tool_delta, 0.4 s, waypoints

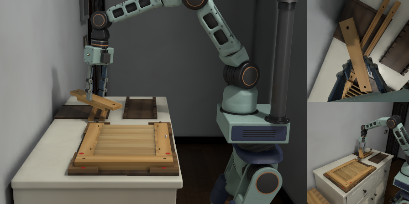R -216 385 1600, -10 99 -3, 70 10 70, 45. Base. Camera 480, 0 25 97, 100 -1 0

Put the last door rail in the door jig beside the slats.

R392508494499493444487 B500500500
